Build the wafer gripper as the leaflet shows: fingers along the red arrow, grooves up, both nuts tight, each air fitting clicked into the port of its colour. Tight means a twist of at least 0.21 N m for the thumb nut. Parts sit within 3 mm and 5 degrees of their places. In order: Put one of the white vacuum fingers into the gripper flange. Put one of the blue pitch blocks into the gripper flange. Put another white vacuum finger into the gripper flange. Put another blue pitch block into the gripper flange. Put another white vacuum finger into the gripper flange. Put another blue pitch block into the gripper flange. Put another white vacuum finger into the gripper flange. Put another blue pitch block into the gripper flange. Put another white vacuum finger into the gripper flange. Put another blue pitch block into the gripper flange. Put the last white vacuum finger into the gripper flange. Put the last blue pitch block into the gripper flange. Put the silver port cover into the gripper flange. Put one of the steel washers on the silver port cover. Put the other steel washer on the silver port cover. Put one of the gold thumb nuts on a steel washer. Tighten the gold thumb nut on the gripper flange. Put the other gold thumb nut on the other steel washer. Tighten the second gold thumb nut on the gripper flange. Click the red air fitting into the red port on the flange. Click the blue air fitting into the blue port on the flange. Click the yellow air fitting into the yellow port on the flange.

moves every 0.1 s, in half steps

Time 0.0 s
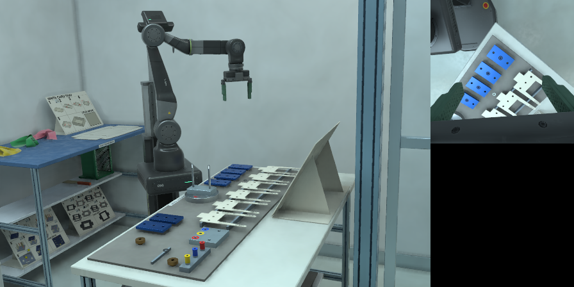C512 R523563782500600500595500531110e432488781

R499500498
B501498503
B503491510
B505482520
B508473530
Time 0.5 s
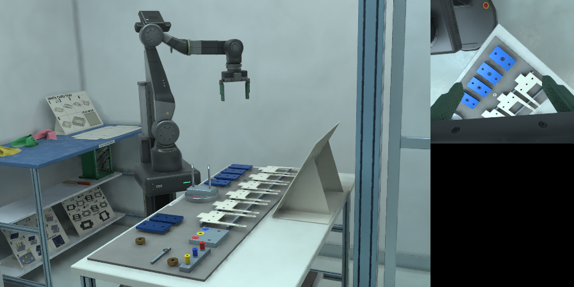C512 R520563783500600500594500535110e429488778

B511465539
B514457547
B517451555
B519445562
B521440568
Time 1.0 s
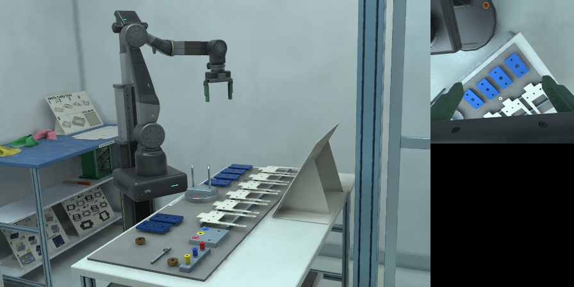C512 R500563783500600500585500552110e414488762

B523437572
B524435575
B524434576
B524433576
B523435574
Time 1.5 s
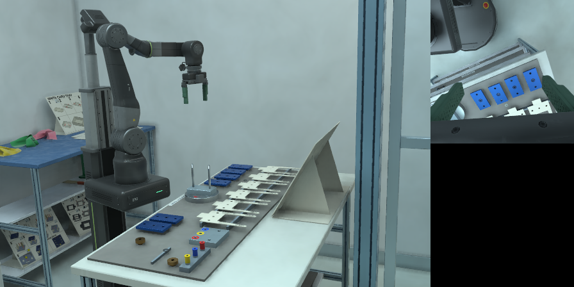C512 R473563776500600500568500574110e397488733

B522437571
B521441567
B520445562
B517451556
B514458548
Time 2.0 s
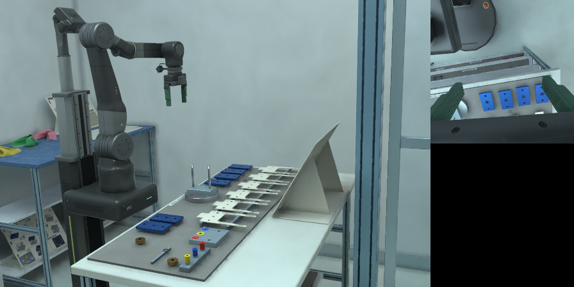C512 R454563764500600500549500587110e389488704

B511466539
B508474529
B505482520
B503491510
hold
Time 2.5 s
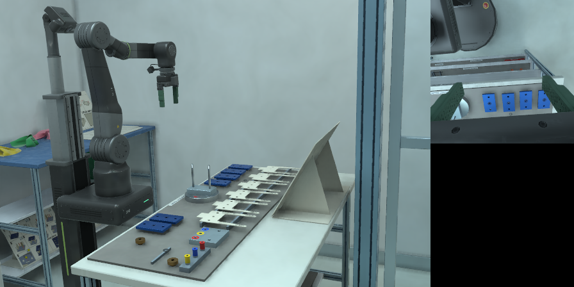C512 R448563759500600500542500591110e388488692

hold
hold
hold
R514510476500500500460
R531522452500500500460
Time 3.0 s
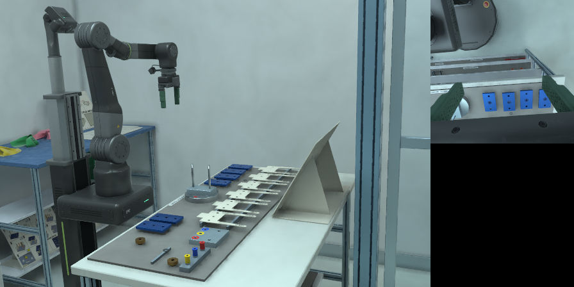C512 R450565757500600500542500591106e388488692

R544530434500500500460
R551534423500500500468
R555538415
R558540413
R560542411
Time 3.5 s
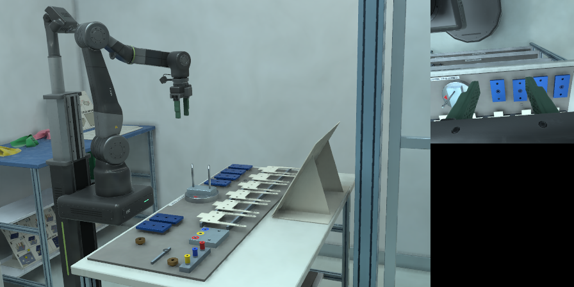C512 R464575736500600501542500591063e386487694

R561542410
R560544409
R560542409
R561542410
R561542410
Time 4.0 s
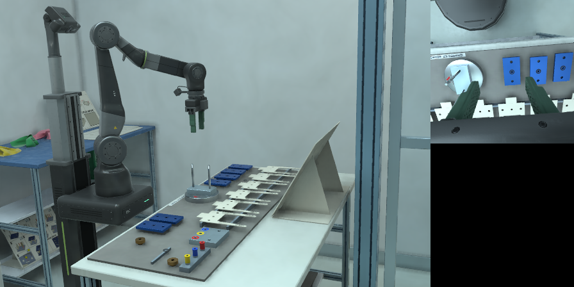C512 R480586713499600501542500591063e396487701

R560542411
R560544411
R558548413499502498500
R558554415
R553562419
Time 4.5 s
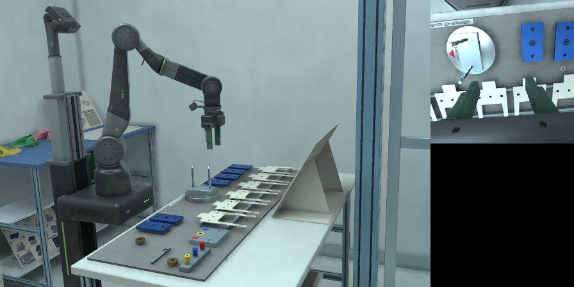C512 R496599690500600501542499591063e417490701

R550570424
R543578432
R539582440
R531582455
R522578467
